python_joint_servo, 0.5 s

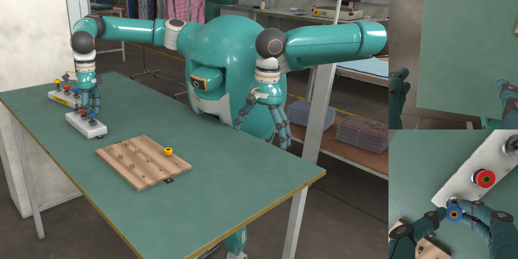R joints 101 67 -71 101 96 -89 -161, 507 -206 80, 0 0 -100, -78 -62 0, 16, tips 0 -18 145, 12 16 146, -12 16 146. L joints 86 111 -56 128 -70 87 -48, 352 361 139, 0 0 -100, 0 -100 0, 126, tips 0 75 145, 12 -74 147, -12 -74 147. Torso joints 428. Camera 1068 763 531, -67 -60 -43, -67 74 2
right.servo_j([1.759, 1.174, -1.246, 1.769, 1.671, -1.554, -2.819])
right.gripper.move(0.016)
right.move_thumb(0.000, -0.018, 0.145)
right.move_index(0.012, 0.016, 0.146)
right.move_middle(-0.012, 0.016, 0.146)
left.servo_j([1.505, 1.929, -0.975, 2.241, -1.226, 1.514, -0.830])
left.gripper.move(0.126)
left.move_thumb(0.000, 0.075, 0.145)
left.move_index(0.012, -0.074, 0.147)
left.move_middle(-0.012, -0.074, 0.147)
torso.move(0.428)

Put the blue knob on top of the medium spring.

right.servo_j([1.765, 1.177, -1.271, 1.769, 1.673, -1.535, -2.530])
right.gripper.move(0.001)
right.move_thumb(0.000, -0.005, 0.140)
right.move_index(0.012, 0.006, 0.143)
right.move_middle(-0.012, 0.006, 0.143)
left.servo_j([1.500, 1.923, -0.980, 2.241, -1.231, 1.511, -0.829])
torso.move(0.429)
